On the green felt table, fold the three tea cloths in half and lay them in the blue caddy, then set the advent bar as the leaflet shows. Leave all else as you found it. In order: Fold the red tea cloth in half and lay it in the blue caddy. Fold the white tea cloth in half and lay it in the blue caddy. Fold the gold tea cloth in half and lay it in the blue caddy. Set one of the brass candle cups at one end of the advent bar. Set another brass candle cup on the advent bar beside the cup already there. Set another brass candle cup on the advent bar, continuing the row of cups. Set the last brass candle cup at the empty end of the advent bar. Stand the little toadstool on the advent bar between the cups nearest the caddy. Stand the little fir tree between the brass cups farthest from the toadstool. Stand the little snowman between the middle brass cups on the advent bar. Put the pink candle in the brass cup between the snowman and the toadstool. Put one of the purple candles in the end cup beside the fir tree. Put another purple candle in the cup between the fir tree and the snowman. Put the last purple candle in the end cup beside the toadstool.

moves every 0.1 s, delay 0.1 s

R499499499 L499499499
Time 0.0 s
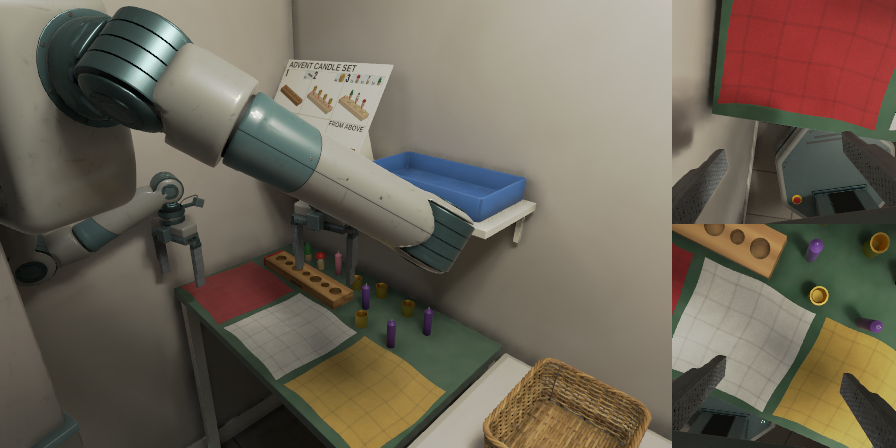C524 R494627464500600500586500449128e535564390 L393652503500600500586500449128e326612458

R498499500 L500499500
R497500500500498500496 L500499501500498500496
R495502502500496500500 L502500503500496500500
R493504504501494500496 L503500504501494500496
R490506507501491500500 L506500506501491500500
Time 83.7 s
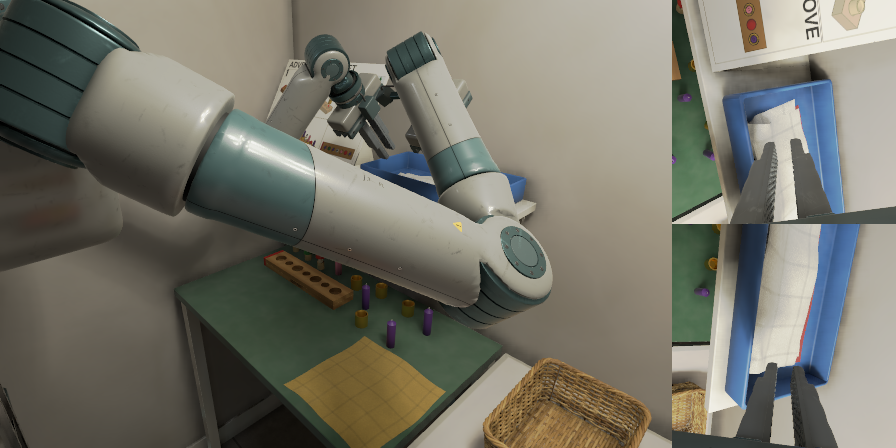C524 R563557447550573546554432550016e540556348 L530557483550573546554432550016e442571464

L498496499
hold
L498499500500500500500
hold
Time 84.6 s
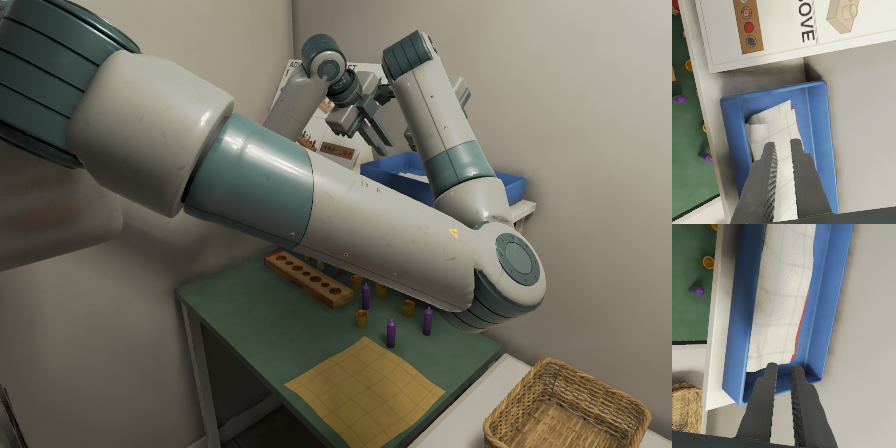C524 R563556447551572547553431549016e539558348 L530556482551572547553430548016e441572465

Re473534529
Re471532531
Re470530532
Re469527533
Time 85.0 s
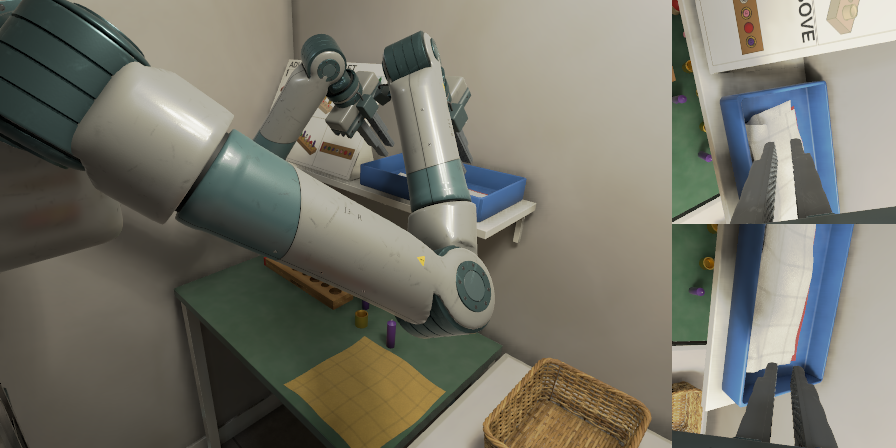C524 R563556447551572547553431549016e531569357 L530556483551572547553430548016e442572465

Re475519527
hold
hold
R499499499
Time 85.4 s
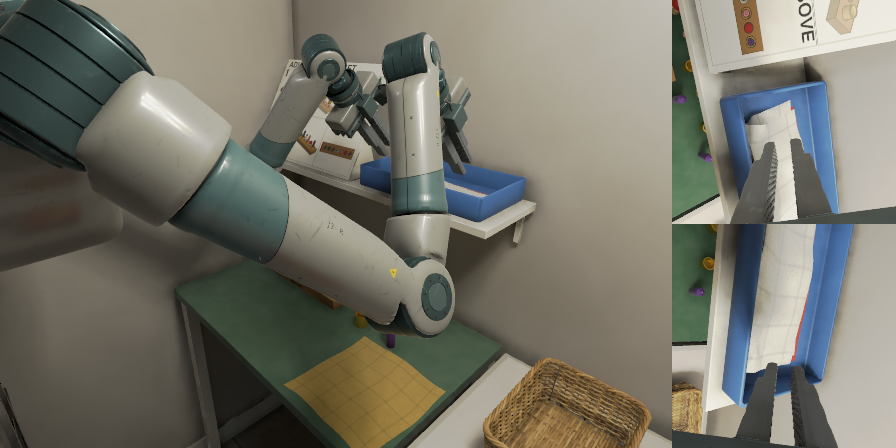C524 R563556447551572547553431549016e522576367 L530556483551572547553430548016e442572465

hold
hold
hold
R497499499 L497499499
R496499498501500499503 L496499498501500499503
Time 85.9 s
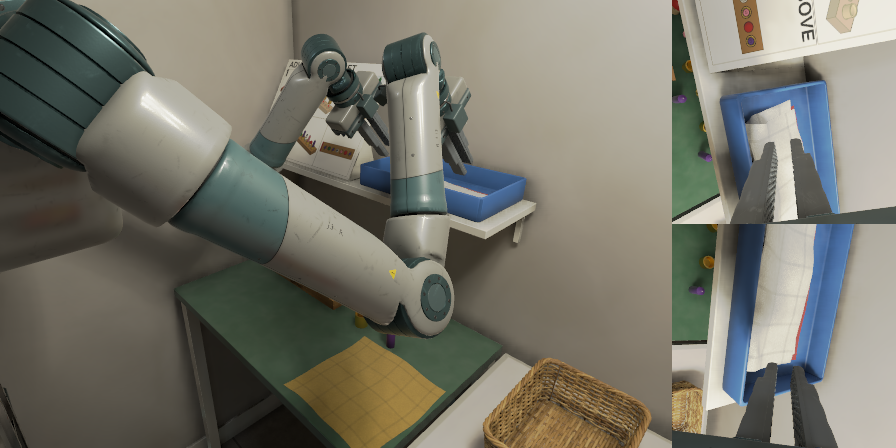C524 R563556447551572547553431549016e522576367 L530556482551572547553430548016e442572465

R494499495502500498500 L494499495502500497500
R492499492504500496503 L492500493503500496503
R490499489505500495500 L489500490505500494500
R488501486507500493504 L486502488506500494504
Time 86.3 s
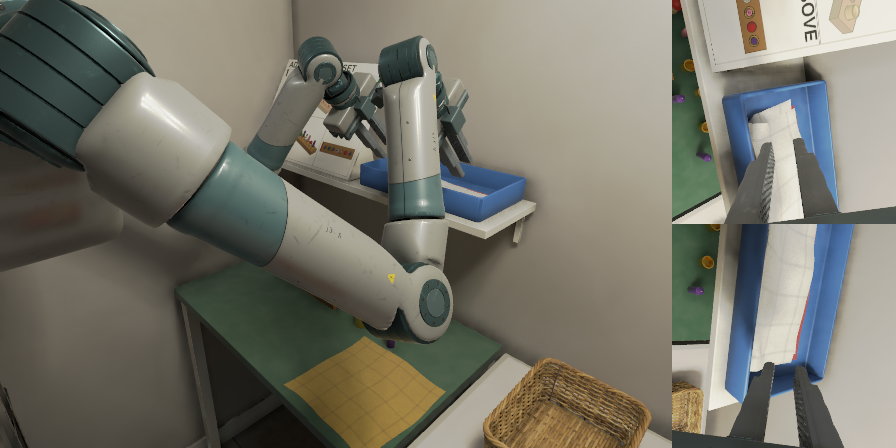C524 R562556445552570548551429548022e521578365 L529556481553570549551428547022e440574464

R486503484507500492500 L484503485507500493500
R484505482508500492504 L482505483507500492504e478522499
R484507481507500493500 L483507482507500493500
R484511481505501495504e480523471 L483511482505501495504
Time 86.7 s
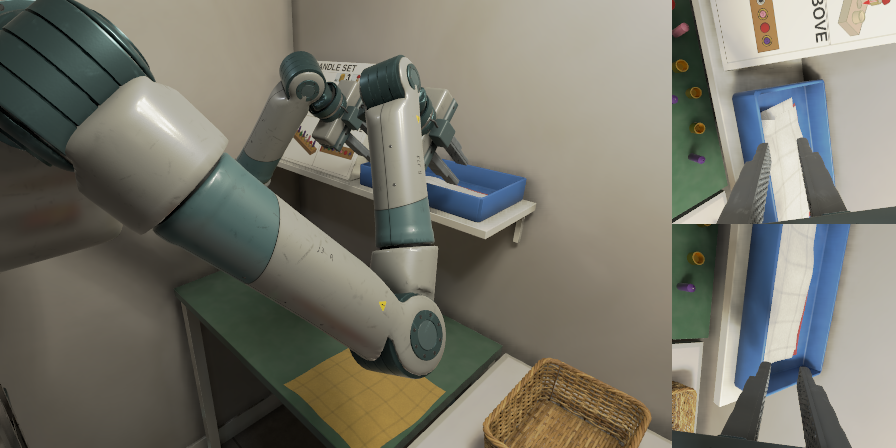C524 R558557440558561553545421542030e517585356 L524557477558562553545421542030e435580463

R485516482e481520473 L485517483
R487522483500500499503e481518474 L486523484500500499503
R489529483498500501500 L488530485498500501500
R490535484497500503503 L490535485497500503503
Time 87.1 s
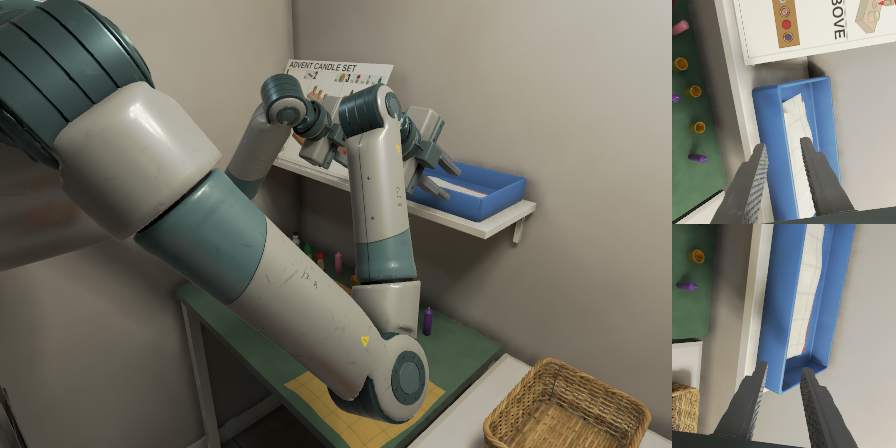C524 R553562434561556556542417538037e511592346 L519562471561557555542418538037e428587461

R491541485496500504500 L491541485496500504500e482518488
R491544486496500505500 L491545486496500505500e482517488
R492548486495500506500 L492548487495500506500e481517488
R492550487494500506503 L492550487494500506503e482516487
